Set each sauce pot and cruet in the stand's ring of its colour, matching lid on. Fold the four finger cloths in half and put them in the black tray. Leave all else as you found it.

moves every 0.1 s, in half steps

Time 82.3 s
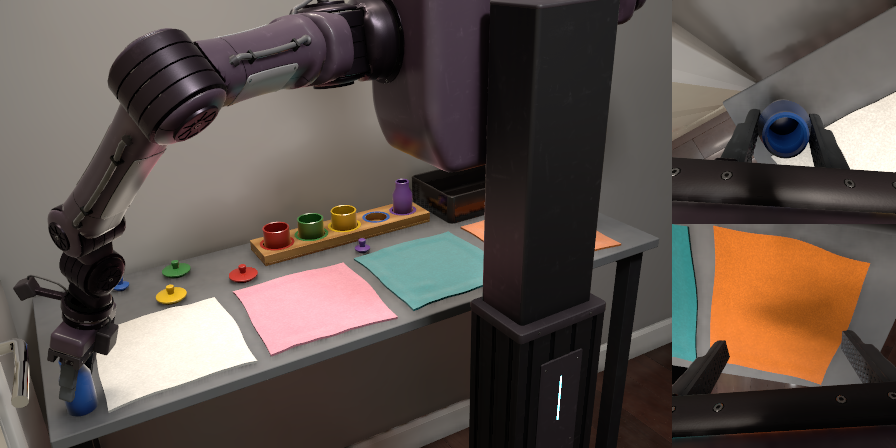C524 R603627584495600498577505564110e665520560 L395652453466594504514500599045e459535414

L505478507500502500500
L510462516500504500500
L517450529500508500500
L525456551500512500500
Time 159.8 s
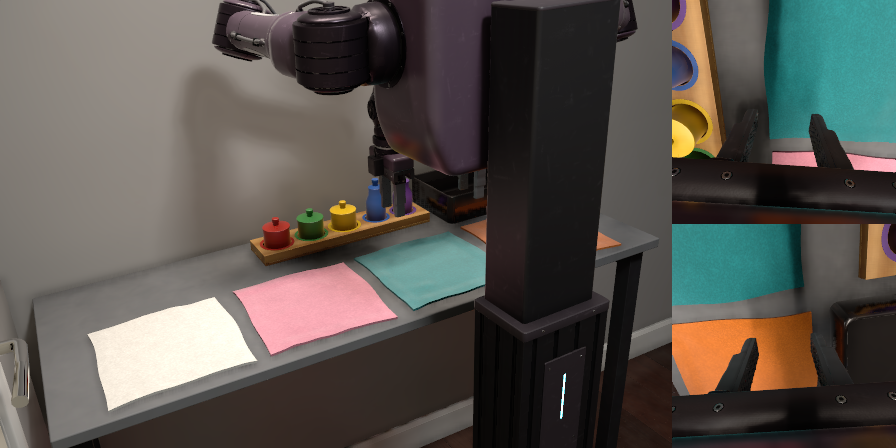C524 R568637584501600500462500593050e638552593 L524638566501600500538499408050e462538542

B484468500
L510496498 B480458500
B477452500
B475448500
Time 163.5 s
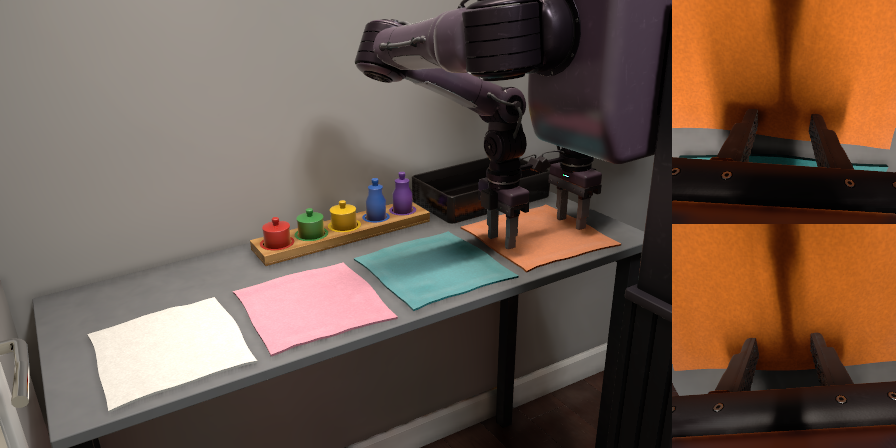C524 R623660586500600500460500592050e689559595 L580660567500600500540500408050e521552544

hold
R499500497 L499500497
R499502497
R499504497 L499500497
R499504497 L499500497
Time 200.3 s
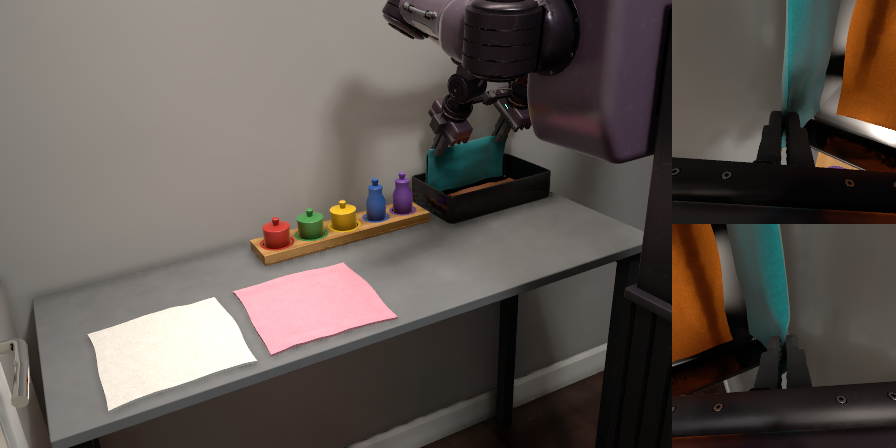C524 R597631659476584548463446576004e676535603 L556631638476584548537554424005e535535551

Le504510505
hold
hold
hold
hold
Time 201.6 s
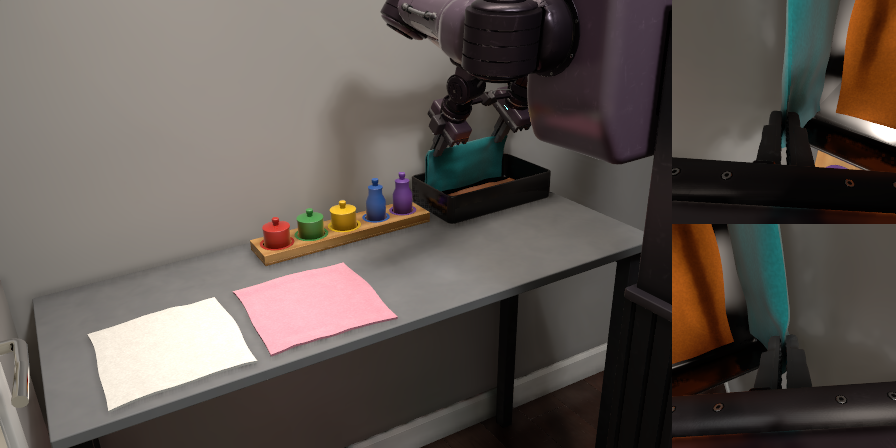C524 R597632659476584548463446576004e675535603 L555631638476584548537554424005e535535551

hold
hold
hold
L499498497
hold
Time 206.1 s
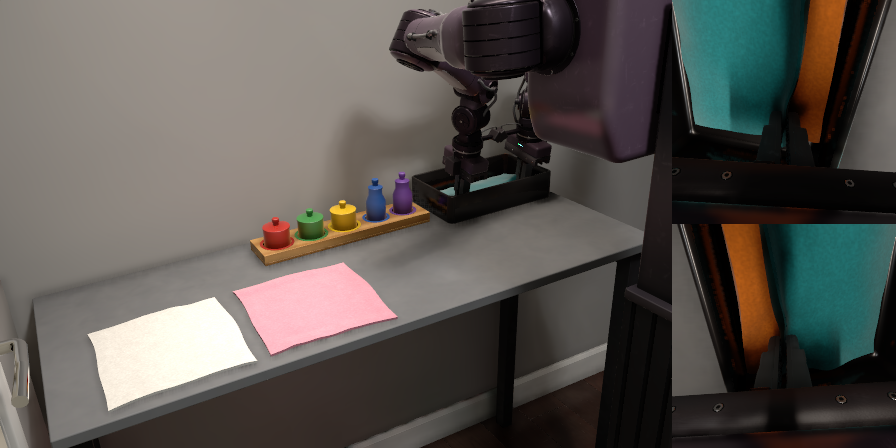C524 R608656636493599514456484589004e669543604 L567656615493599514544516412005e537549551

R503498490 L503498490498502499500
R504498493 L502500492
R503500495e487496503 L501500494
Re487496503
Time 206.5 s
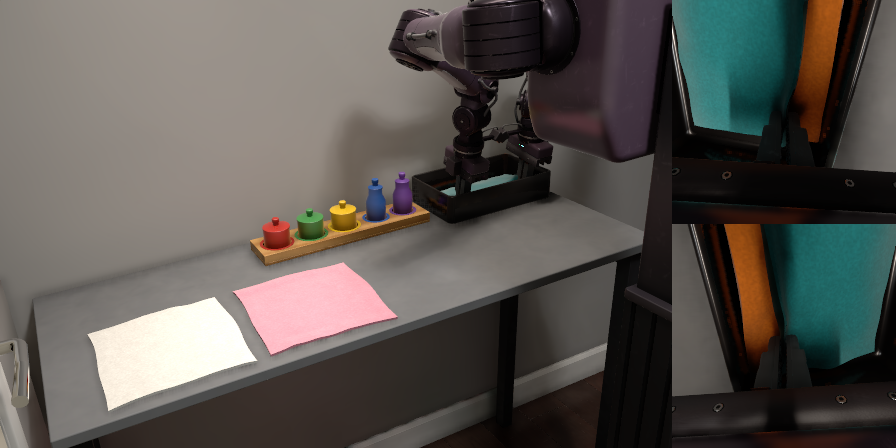C524 R609656635493599514456484589004e670542604 L567656615493599514544515411005e537549551

Le504496502
hold
hold
R499498497500500500516 L499498497500500500516
hold
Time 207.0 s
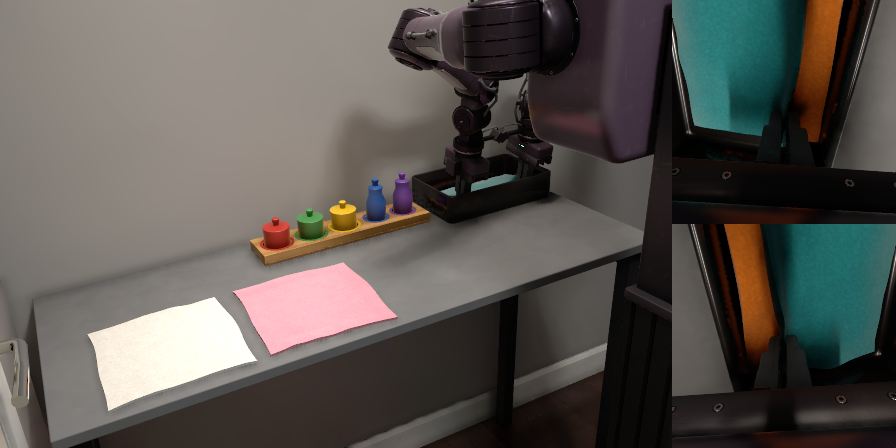C524 R609656635493599514456484589004e670542604 L567656615493599514544516411005e537549551

hold
hold
hold
hold
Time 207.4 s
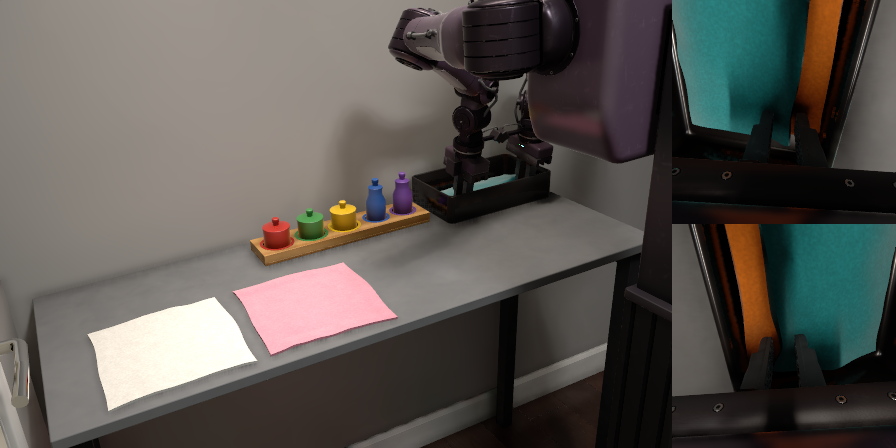C524 R609656635493599514456484589020e670542604 L567656615493599514544515411021e537549551

hold
hold
R499494497 L500494496
R500486496 L500486496
R500476496498498499500 L498476495501498498500
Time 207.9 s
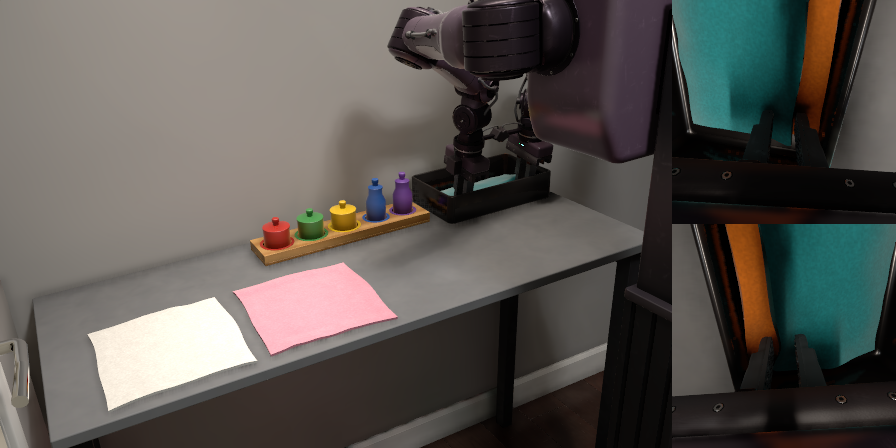C524 R609655635493599514456485589020e670542604 L567655615493599514543515411021e537548551

R500468496 L499468493499498497500
R501460494498500499500 L499460493498500499500
R502454492 L502454492e496472503
R503454490 L501454489e495470502
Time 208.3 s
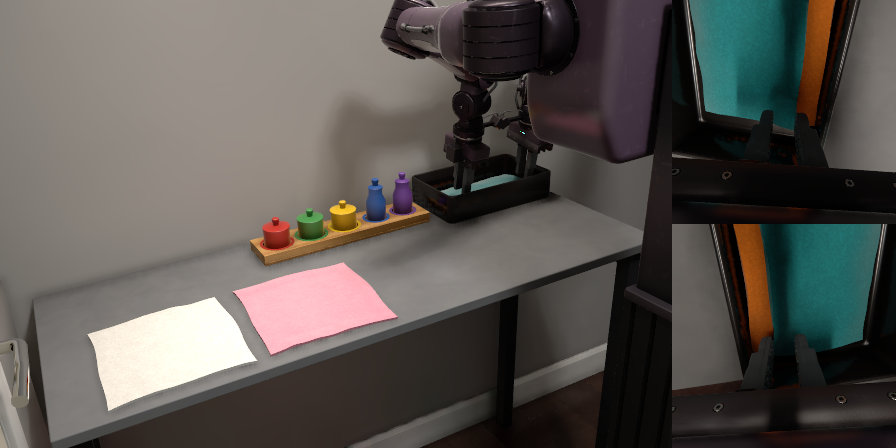C524 R609647634494599513456486588020e673538604 L567647614494599513544515411021e534543551

R503454490e500490500 L501454489e492472498
R500452491e504476497 L501454489
R500456487e504476497 L499456488
R500458487e504484497 L499460488
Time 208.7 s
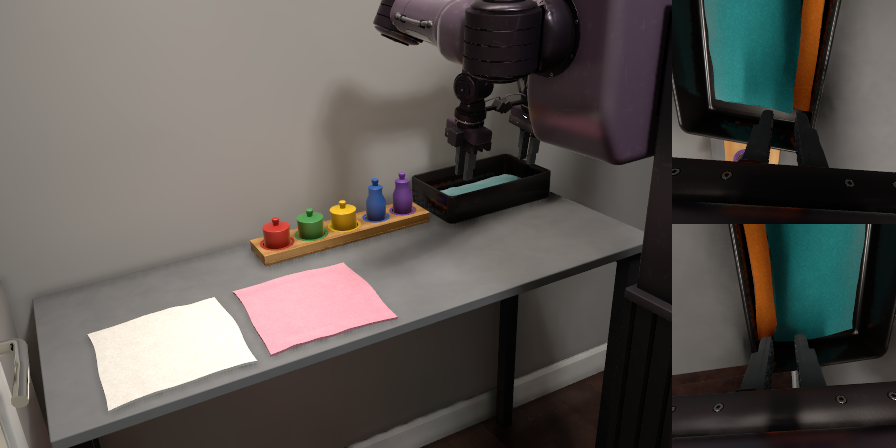C524 R609638633494599513456486588020e676533603 L568638612494599513544515411021e530537549

R501464489e501488498 L499464488
R500476491e498492499 L499478488
R498484495e497500501 L499484493
R500492496e495502502
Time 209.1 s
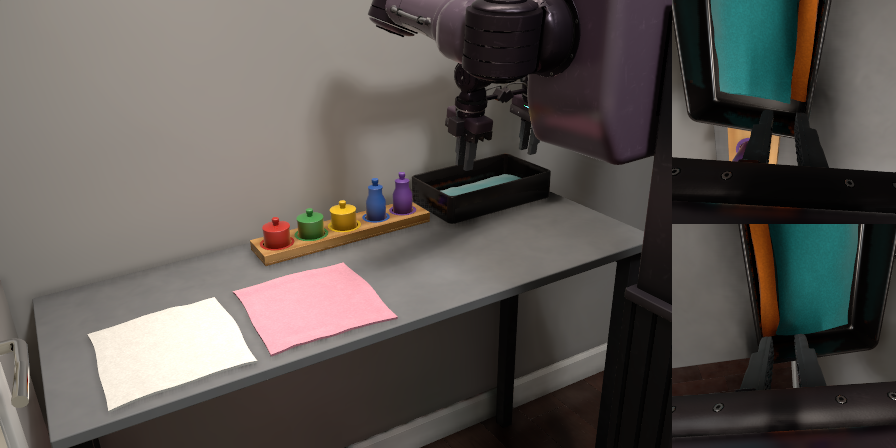C524 R609631631494599513456486588020e677530602 L568631610494599513544515411021e529533549

hold
hold
L499498497
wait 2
R499496488498500499530 L499496488498500499530
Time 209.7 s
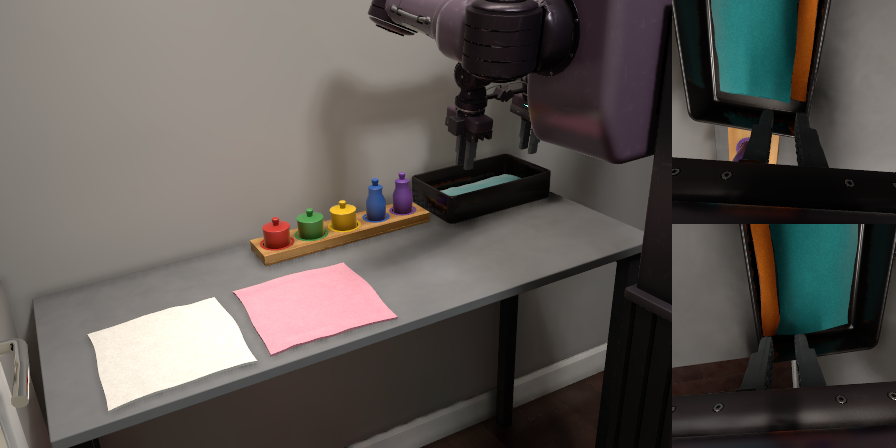C524 R609631631494599512456486588020e678530602 L568631610494599513544514411021e529533549

R499496475 L499494475
R496492455499500497500 L496492455496500498500
R493490436497500496500 L493490436495500497500
R487488419495500497500 L487490419495500497500e453486474
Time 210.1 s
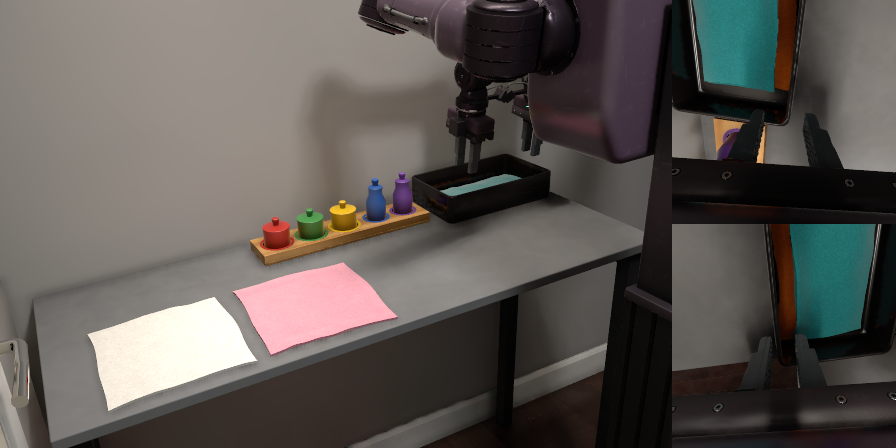C524 R609630622495599511455488589027e678530602 L567630601495599510544511411045e523532546

R482490412493500496500 L482492412495500497500
R476492411495502497500e467496508 L476494411495500497500
R468498414495502497500e454494510 L469496416493500496500
R462502417495502497500 L458500420
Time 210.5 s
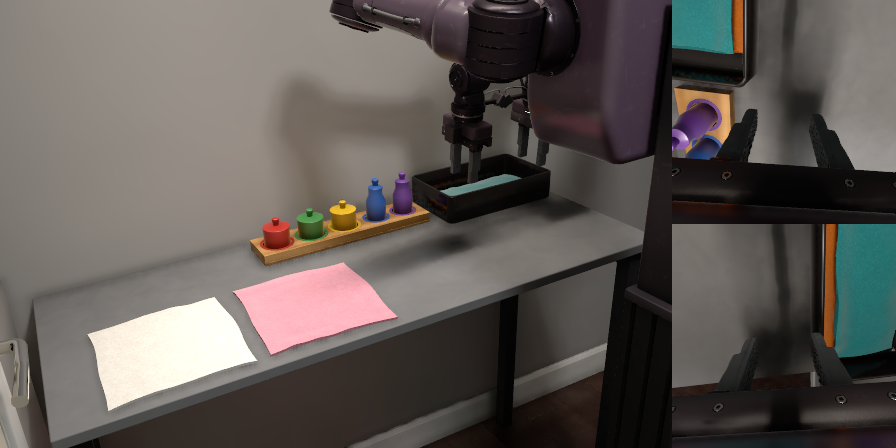C524 R603628603497600507456493590050e672529603 L562628583497600506544507411051e510529538

R456504419495502497500 L453504422495502497500
R451504421495502497500 L451506425495504497500
R450506423495502497500 L447508428495504497500
R448508426496502500500 L444508429
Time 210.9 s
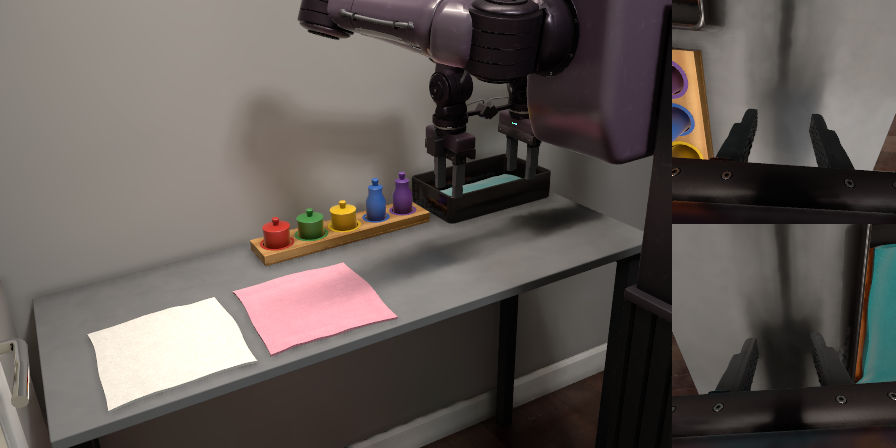C524 R593630586500600503457497590050e657531605 L551630566499600503542503410051e498530525

R444508429496504500500 L443510432496502500500e458498438
R443510431 L439512435496504500500e460498432
R441512436498502499500 L437512439e462502424
R437514439498502499500e413518478 L436512440498502499500
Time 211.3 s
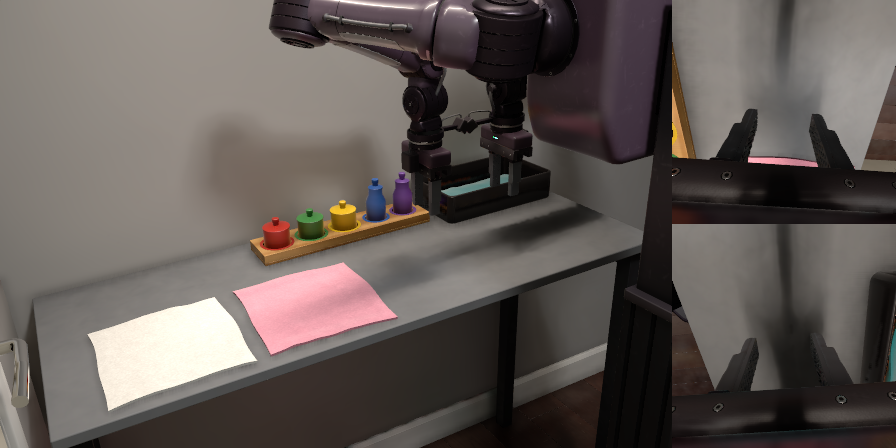C524 R580632571500600501460500591050e639535603 L537633552500600501541501409051e488530508

R435514442e415516472 L436512445
R441514449e430516475 L441516452
R450516461e439516473 L450516461e486522439
R465514475 L466512474e492526455
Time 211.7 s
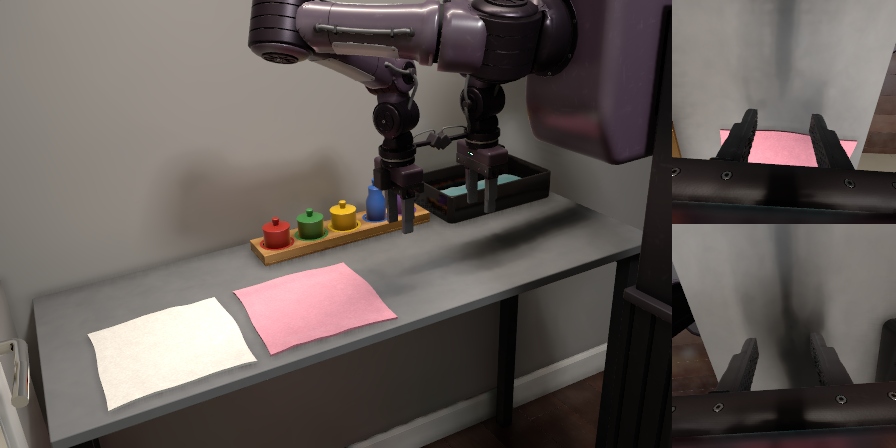C524 R568636561501600500460500592050e623539597 L525636542501600500540500408051e483532491

R480506485 L480506485e496518473
R494502495 L494502495
hold
hold
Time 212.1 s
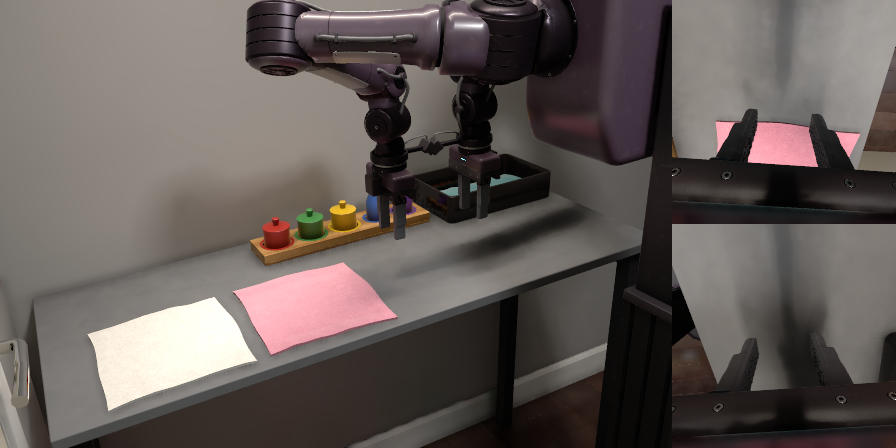C524 R563637558501600500460500592050e620540595 L521637540501600500540500408051e482535487

hold
L501498498
hold
R504498500
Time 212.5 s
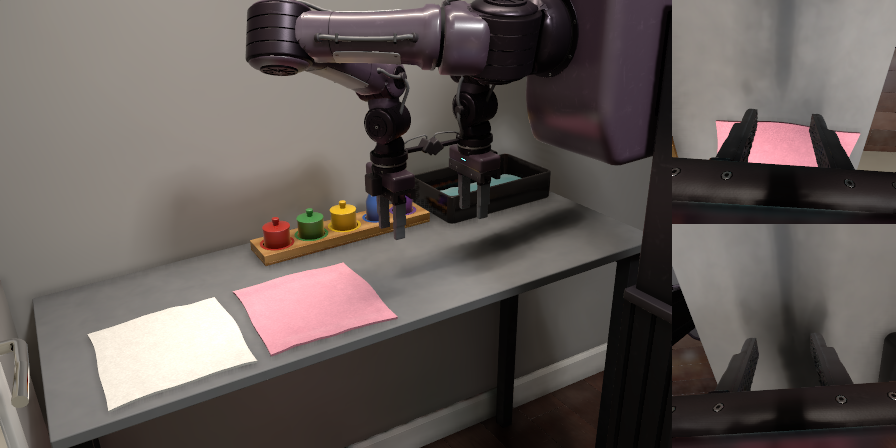C524 R563637558500600500460500592050e620540595 L521637539500600500540500408051e482535487

hold
R504498500
hold
hold
hold
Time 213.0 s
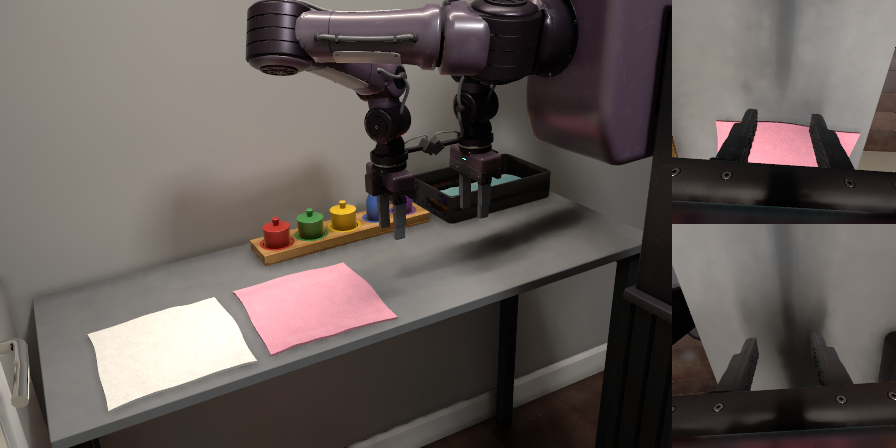C524 R564637558500600500460500592050e620540596 L521637540500600500540500408051e482535487

B500505500
B500513500
B500523500
B500531500
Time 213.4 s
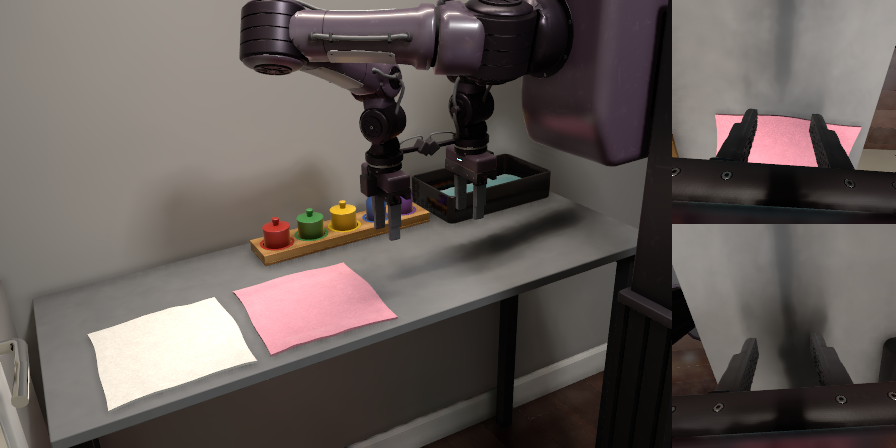C524 R561637557500600500460500592050e615540593 L518637538500600500540500408051e477535484

B500539500
B500545500
B500550500
B500553500
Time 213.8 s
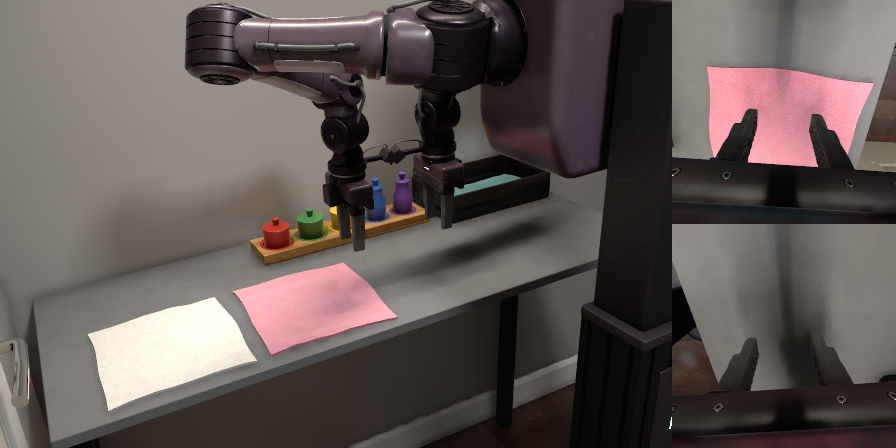C524 R542637547500600500460500592050e598540584 L499637528500600500540500408051e460535475

B500554500
B500554500
B500553500
B500550500
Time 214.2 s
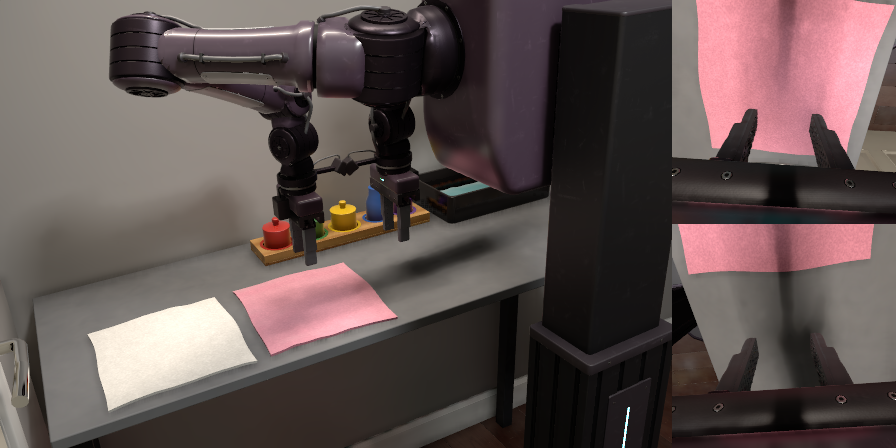C524 R523637537501600500460500592050e576540573 L480637519500600500540500408051e438535464

B500545501
B500539501
B500531500
B500522499
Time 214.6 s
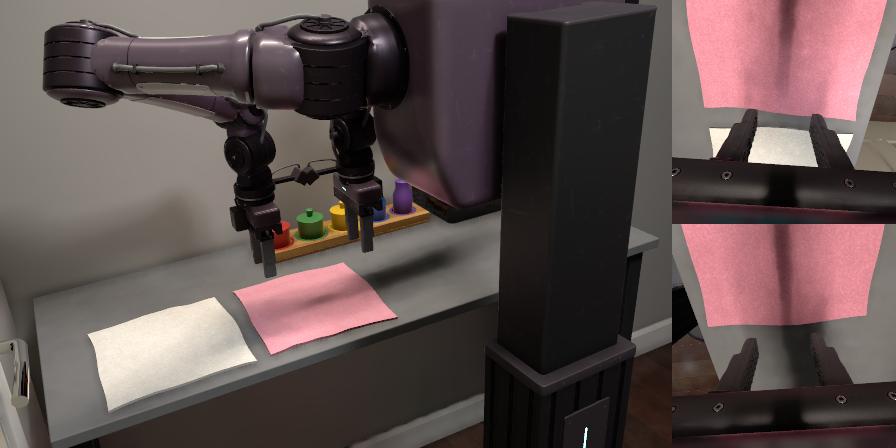C524 R505637528501600500460500592050e561540566 L462637510501600500540500408051e423534457

B500514500
hold
hold
B500500500
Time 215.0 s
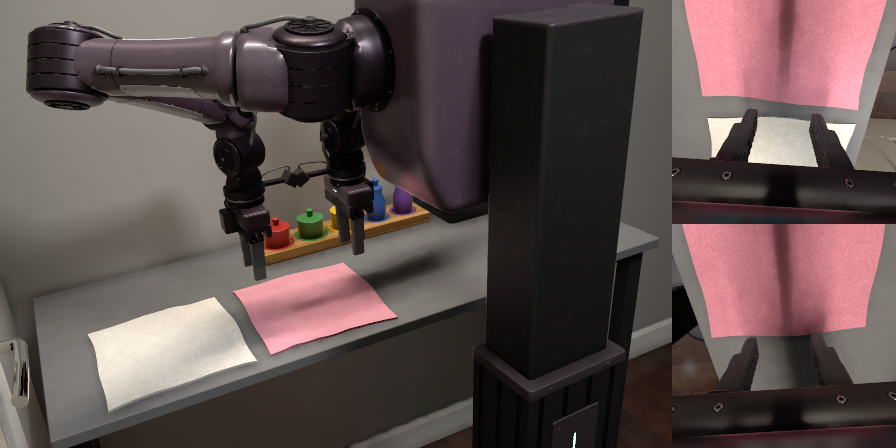C524 R501637527500600500460500592050e558540564 L458637508500600500540500408051e420534455

R503504499 L503504499
R499512497 L499512497
R499524497 L499524497
R504536500 L504534500
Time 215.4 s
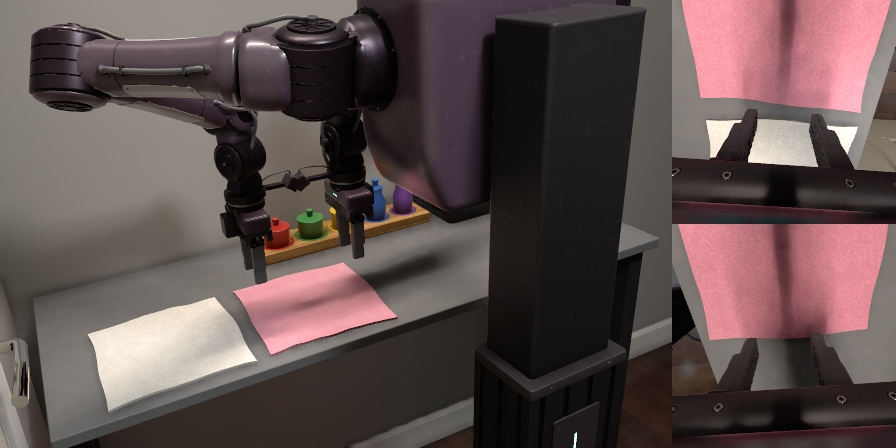C524 R501639526500600500460500592050e557542563 L458639508500600500540500409051e419536456

R505544503 L508544502
R505548503499498502500 L506548501
R506550501 L506550501500498500500e501536512
R504550500 L506550501
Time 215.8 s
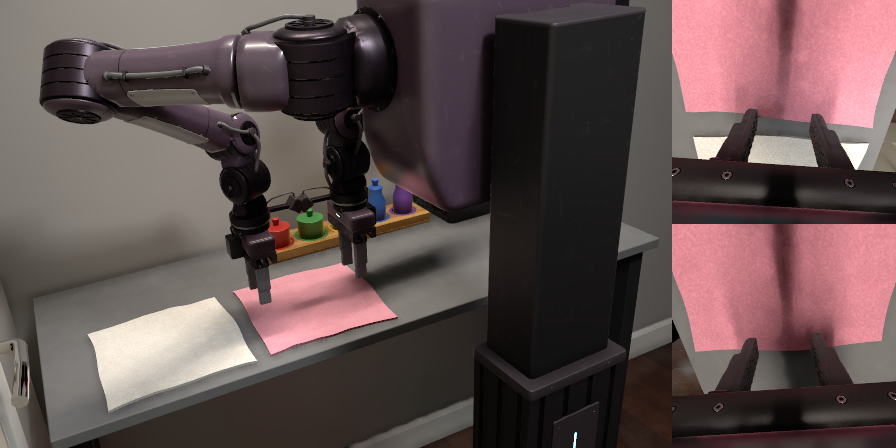C524 R502651527500600500459500591050e556548563 L459651508500600500541500409051e420542460

R502546501 L505546498
R502538501 L504538500
R504526500 L504524500
R504514500e494504495 L503514499
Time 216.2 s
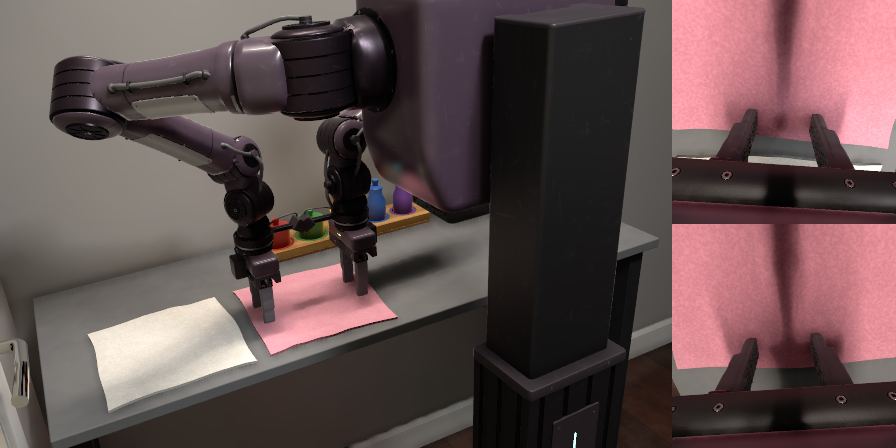C524 R502660527500600500459500591050e556553561 L460660508500600500541500409051e421546462

R503506499 L503506499
hold
R503500499
hold
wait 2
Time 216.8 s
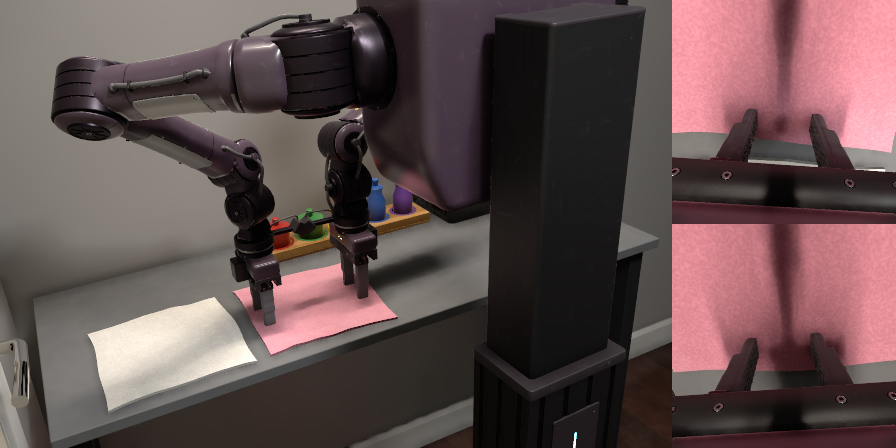C524 R502661528500600500459500591050e555553561 L460661508500600500541500409051e421547463

L504498502
hold
L504498500
hold
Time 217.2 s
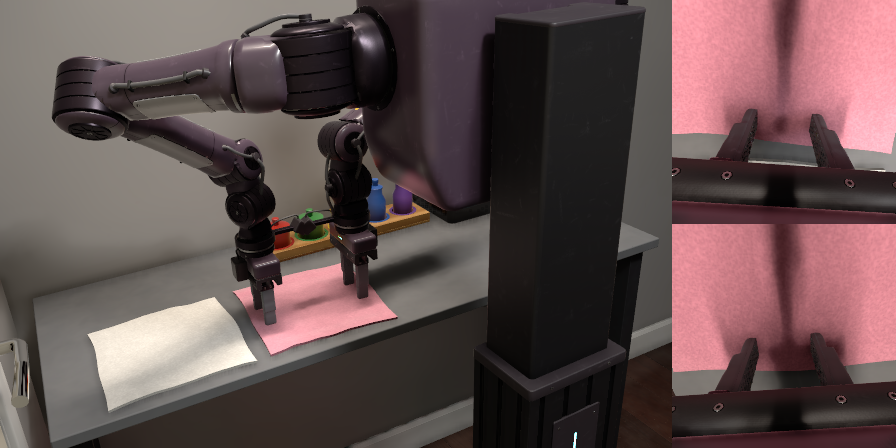C524 R502661528500600500459500591050e555553561 L460661509501600500541500409051e421547463

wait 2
R503500499 L503500499
R503502499 L503502499
R503506499
R503506499 L501500498
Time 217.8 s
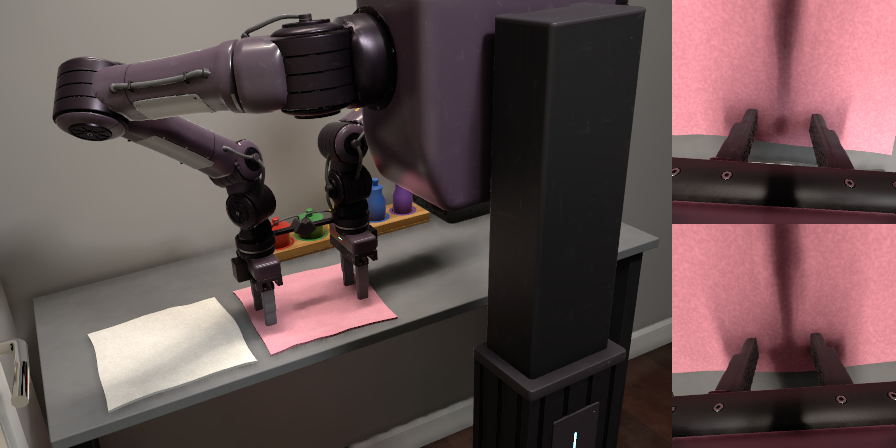C524 R502661528500600500459500591050e555553561 L460661509500600500541500409051e421547463

R503506499 L501502498
R503508499
R503506499
hold
L503502499
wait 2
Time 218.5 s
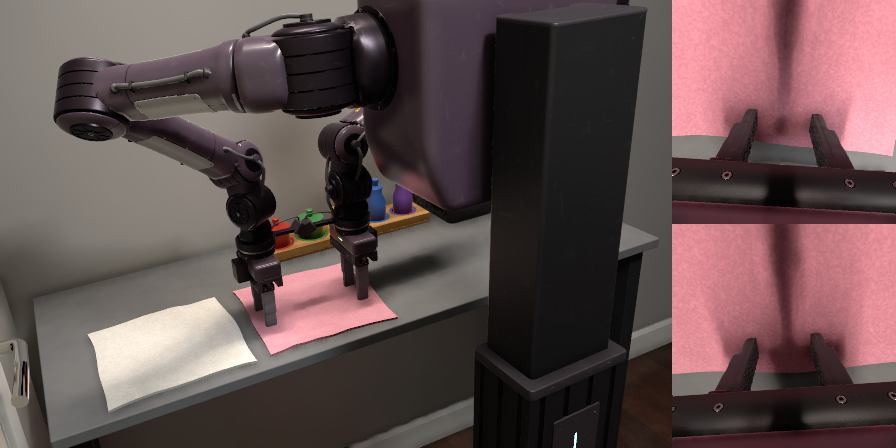C524 R502662528500600500459500591050e555553561 L460661509500600500541500409051e421547464

R503506499500498500495 L503502499499500502495
hold
R503504499500500500500 L501500498
L501500498500500500495
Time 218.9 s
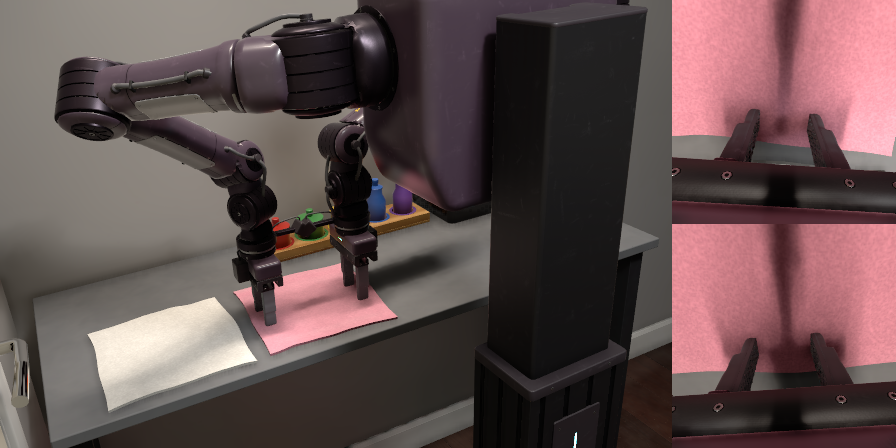C524 R502661528500600500459500591050e555553561 L460661509500600500541500409046e421547464

L503502499500500500495
L503502499500500500495
L503500499500500500495
R503504499500500500495 L503500499500500500495
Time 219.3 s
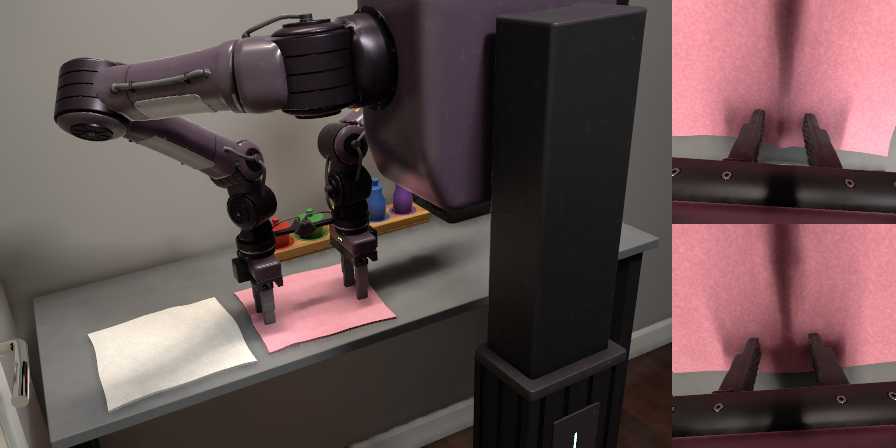C524 R502661528500600500459500591046e555553561 L460661509500600500541500409037e421547464

L503502499500500500495
R503504499500500500495 L501502498500500500495
L501500498500500500495
R504504497500500500495 L501502498500500500495
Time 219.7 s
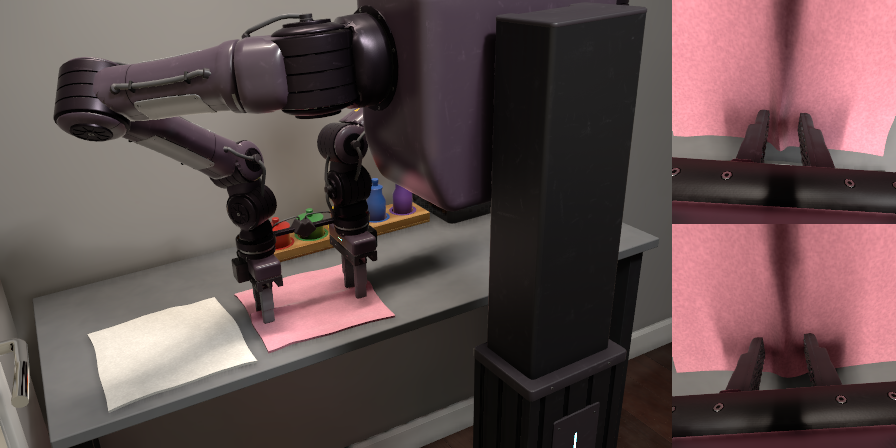C524 R502661528500600500459500591037e555553561 L460661509500600500541500409028e421547464

L503502499500500500495
R504504497500500500495 L503502499500500500495
L503502499500500500495
R503504499500500500495 L503502499500500500495
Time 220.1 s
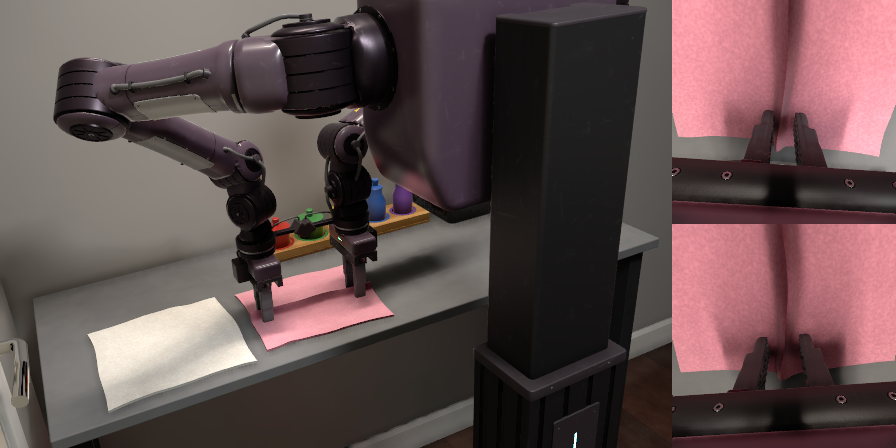C524 R502661528500600500459500591029e555553561 L460661509500600500541500409019e421547464

L501502498500500500495
R503504499500500500495 L501502498500500500495
L502502496500500500495
R503504499500500500495 L504502497498500499496
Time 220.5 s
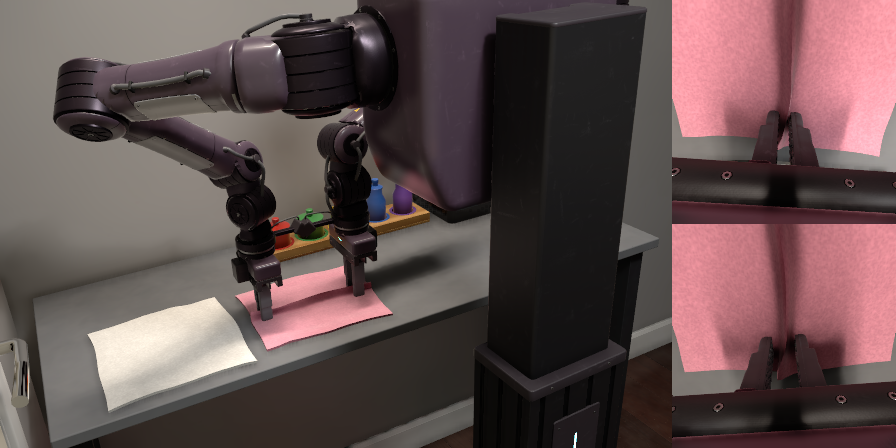C524 R502661528500600500459500591020e555553561 L460661509500600501541501409010e421547463

hold
R505504498500500500495 L504502497499500502497
hold
R504504497500500500496
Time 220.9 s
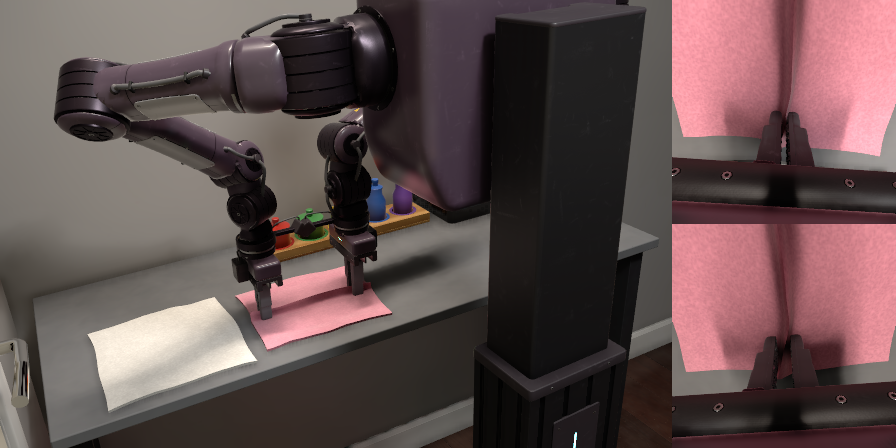C524 R501661528500600500459500591012e555553561 L460661509499600500541500409004e421547464

hold
R503504499500500500497
L505502496498500499504
hold
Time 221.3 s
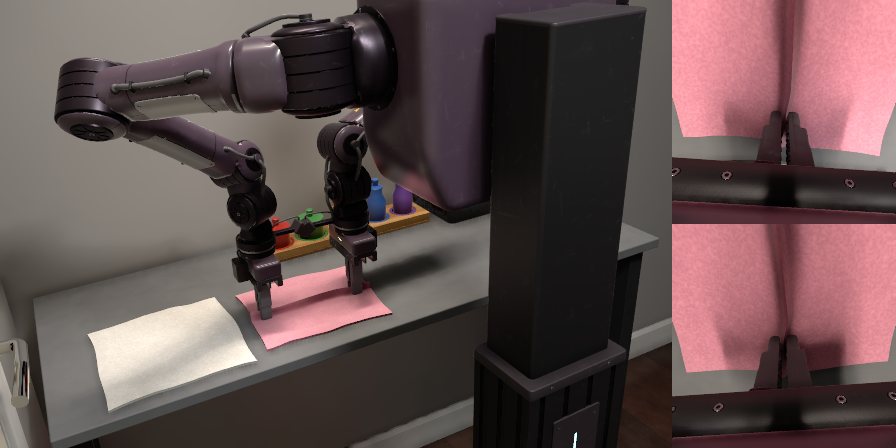C524 R501661528500600500459500591004e555553561 L460661509500600500541500409004e421547464

hold
L505502496500500500500
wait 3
L505504496
hold
L505502496
hold
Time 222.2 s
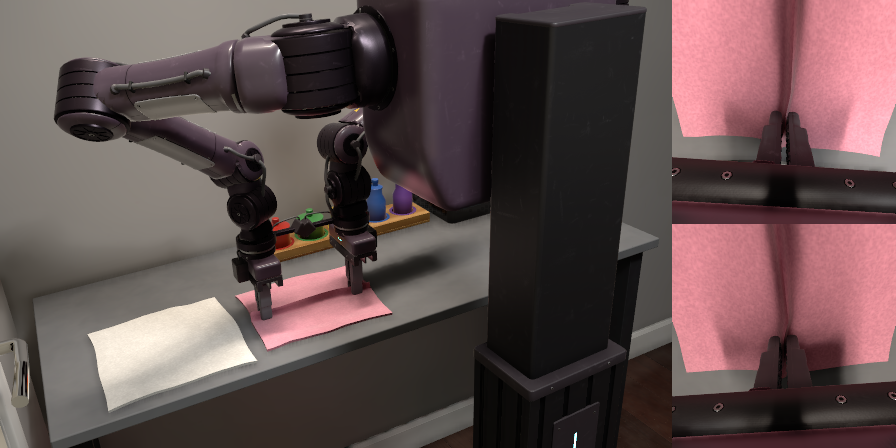C524 R501661528500600500459500591004e555553561 L460661509499600500542501409005e421547464

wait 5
R505496498 L505496496
R505488498 L503488495
R503472499 L502472496
R503456499500498500500 L503456499
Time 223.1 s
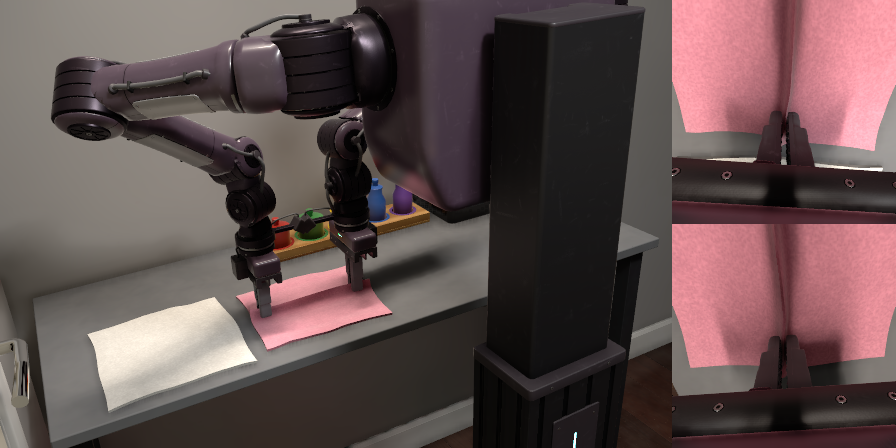C524 R502660527500600500459500591004e556552561 L460660508500600500541500409004e421546462

R503446499 L503446499500500500500
R503442499 L504442497
R502440501 L503438499
R502438501 L503438499
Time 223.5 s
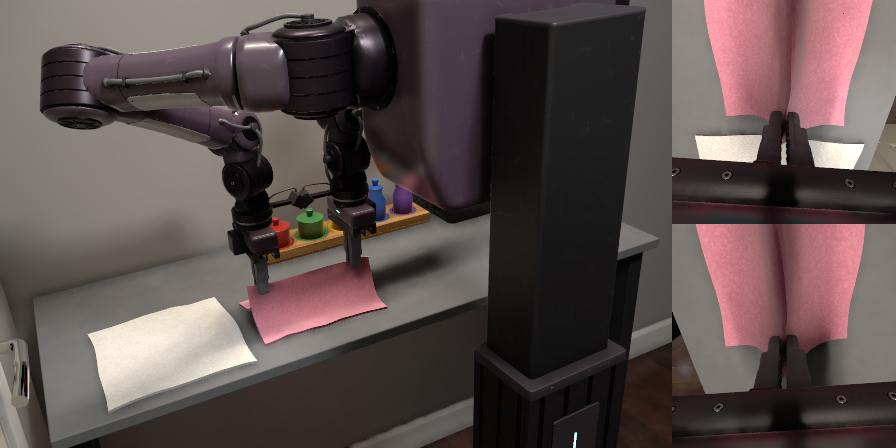C524 R502646527500600500458500591004e557545564 L460646508500600500541500409004e420541458

R505438503499500502500e509460509 L504438502
R510440503 L507440504e501474498
R518442509502500501500 L518444509e503472513
R527446518e523446507 L528448516502500501500
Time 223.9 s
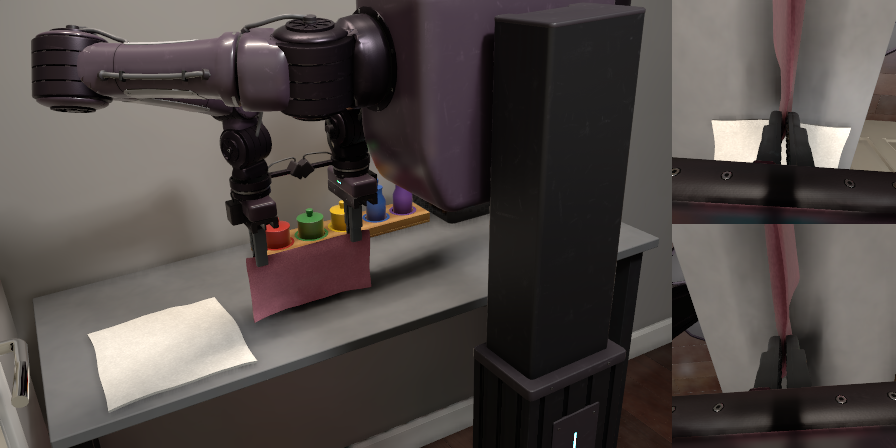C524 R503632529499600500458499591004e561536566 L462633510500600500541500409004e420535457

R537454524504500500500e531444509 L536454523504500502500
R541460525e537448508 L540458527505500503500
R542466528504500502500e542448506 L544464529505500503500e511478548
R544470532505500503500e549458509 L544468532504500502500e517466554
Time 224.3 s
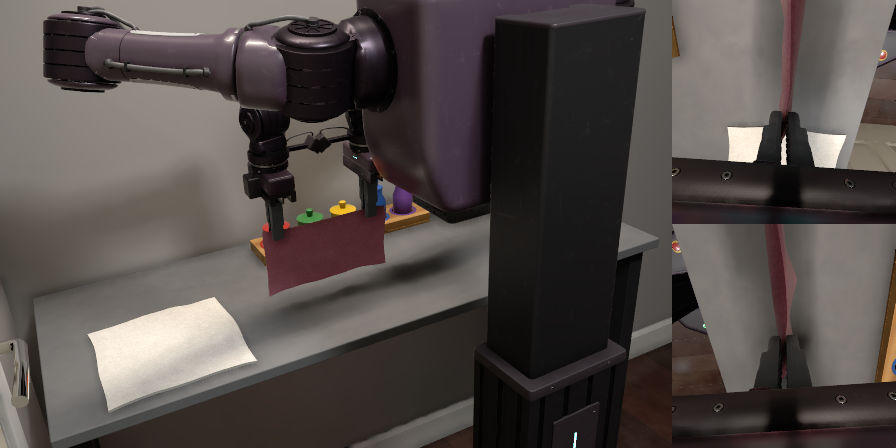C524 R511623535498600503458496591004e570524568 L470624515499600503542504409004e421531465

R547476535505500503500e555476510 L546474533505500503500e522468558
R549480536505500503500e557484511 L547480535505500503500e525480556
R548482538506500501500 L548484538505500503500e526482558
R545484539506500501500 L547484540505500503500e534470560
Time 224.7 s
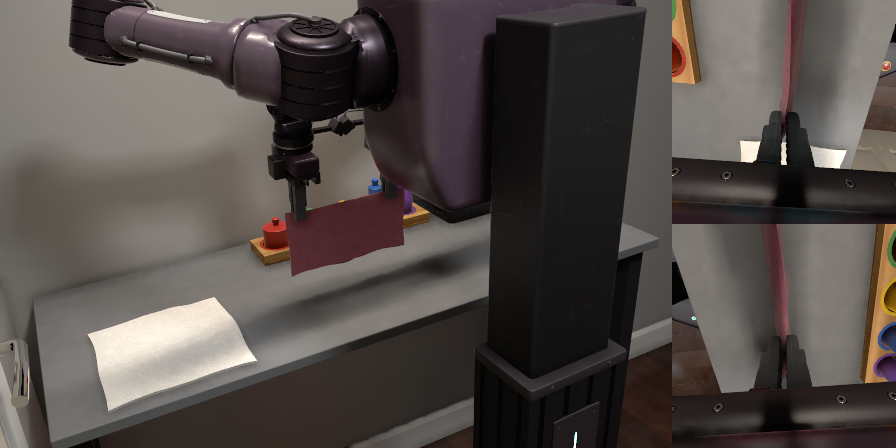C524 R521619543496600507458492590004e582519570 L480619524497600507541507409004e427525478

R544486541505500503500 L545484539507500504500e538470558
R546488542505500503500 L545486539508500502500e535482550
R545488543508500502500 L544488541506498501500
R543488542508500502500 L543488542505498503500
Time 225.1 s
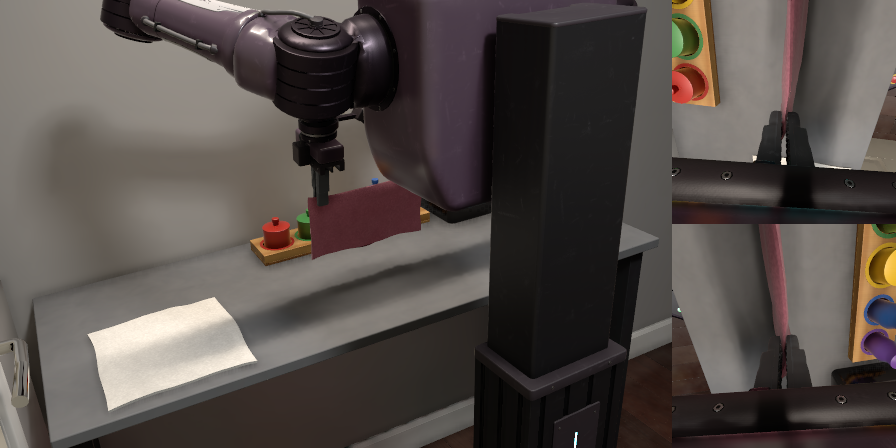C524 R530616551494599511458488590004e597517570 L488616532495599511541512410004e435520490

R541490543505498503500 L542490542505500503500
R542492544505498503500 L542490542507500504500
R542492544508500502500 L542492544507498504500
R540492545508500502500 L542492544506498501500
